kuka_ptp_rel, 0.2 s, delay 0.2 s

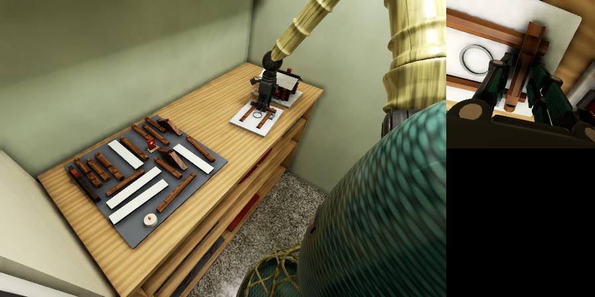R joints 154 42 -24 114 -48 -30 3, 528 -613 37, 0 -1 -100, -5 -100 1, 33. Torso joints 654. Base. Camera 285 261 639, 33 -61 -73, -87 -50 3

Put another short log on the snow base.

PTP_REL {A1 0.61, A2 0.04, A3 -0.05, A4 0.19, A5 -0.29, A6 -0.44, A7 0.27}
GRIP(25.4)
SET_torso({t1 1.2})
